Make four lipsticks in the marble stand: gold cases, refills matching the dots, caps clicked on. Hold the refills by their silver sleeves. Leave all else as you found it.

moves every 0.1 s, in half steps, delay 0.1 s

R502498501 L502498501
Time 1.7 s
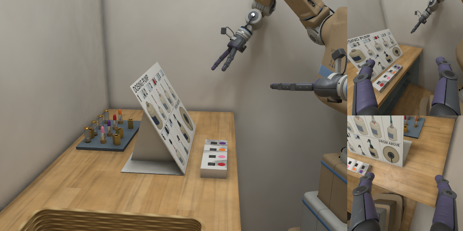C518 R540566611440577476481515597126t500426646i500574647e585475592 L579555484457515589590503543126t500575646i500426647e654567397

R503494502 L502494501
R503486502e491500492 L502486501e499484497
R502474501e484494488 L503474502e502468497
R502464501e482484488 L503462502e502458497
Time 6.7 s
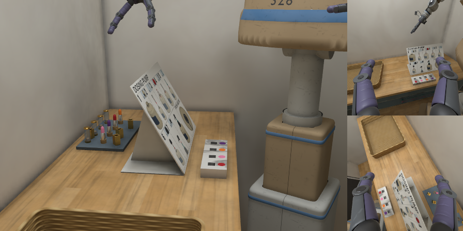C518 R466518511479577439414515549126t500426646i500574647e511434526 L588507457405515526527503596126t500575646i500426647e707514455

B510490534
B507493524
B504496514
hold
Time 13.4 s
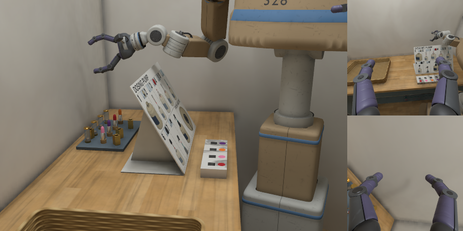C518 R426547568405530504476416549090t500444646i500551647e532544600 L591507455402515515515503599126t500575646i500426647e709514466

R497514432501462494500t500508500i500489500
R496516429503462490500t500508500i500489500
R496522429505462487500t500508500i500488500
R495526431504464484500t500508500i500488500
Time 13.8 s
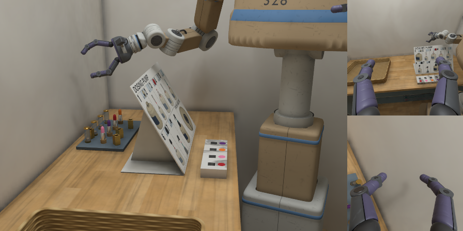C518 R425551552409535480460417539068t500453646i500538647e524535613 L591507455402515515515503599126t500575646i500426647e709514466

R495530435504466481500t500507500i500488500e407430535
R494534437505468480500t500511500i500494500e403430521
R496538441506470478500t500512500i500494500e408438506
R498544446505470475500t500512500
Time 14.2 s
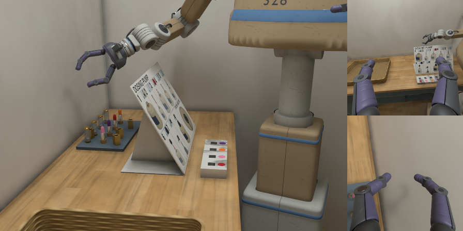C518 R424558538421547461442422524046t500464647i500527647e506523619 L591507455402515515515503599126t500575646i500426647e709514466

R499548456505470475500t500503499i500493498
R499550465506472473500t500515495i500476491
R502550476506474473500t500505499i500495499
R506552485507474472500t500515496i500484494
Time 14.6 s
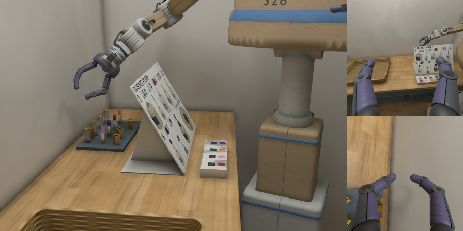C518 R424570528440562449426434508020t500477644i500513643e490514616 L591507455402515515515503599126t500575646i500426647e709514466

R512552495508474473500t500497502i500513504
R514550503508474473500t500496502e458470477
R519544511507474474500
R522540517507474474500
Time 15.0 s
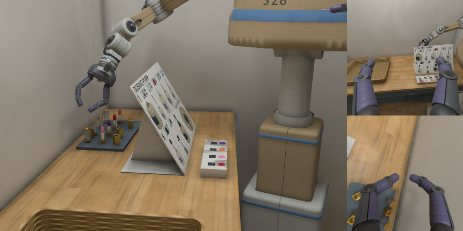C518 R427581527463574444414450489025t500478645i500520646e481509611 L591507455402515515515503599126t500575646i500426647e709514466

R526538524508474473500
R528536527510474474500
R529530530509474475500
R533528532508474473500
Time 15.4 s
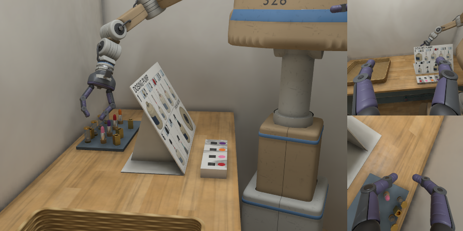C518 R433590532489582444410468470031t500476646i500523646e475504606 L591507455402515515515503599126t500575646i500426647e709514466

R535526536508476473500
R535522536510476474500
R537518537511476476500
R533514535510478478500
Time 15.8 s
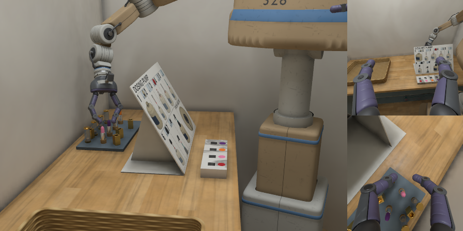C518 R440596539515585450413487453031t500476646i500523646e469502599 L591507455402515515515503599126t500575646i500426647e709514466

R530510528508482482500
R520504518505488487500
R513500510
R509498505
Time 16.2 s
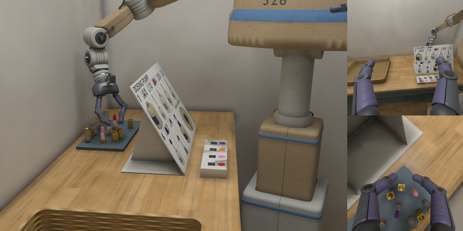C518 R445599544530585456418500443031t500476646i500523646e466503591 L591507455402515515515503599126t500575646i500426647e709514466

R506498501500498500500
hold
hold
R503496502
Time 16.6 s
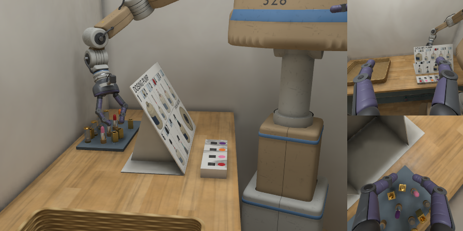C518 R446599544531585456418500442031t500476646i500523646e465504590 L591507455402515515515503599126t500575646i500426647e709514466

hold
R506500501502496501500
R512506495503486502500
R517512494504478505500
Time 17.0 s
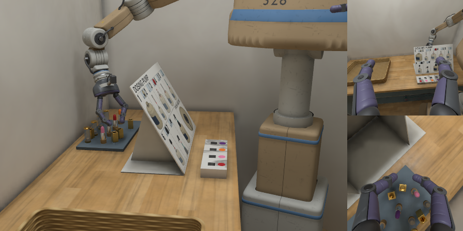C518 R446600545531585458420500440031t500476646i500523646e465504590 L591507455402515515515503599126t500575646i500426647e709514466

R516514495506472506500
R512512500508468507500
R506508501509466509500
R503506504509466512500
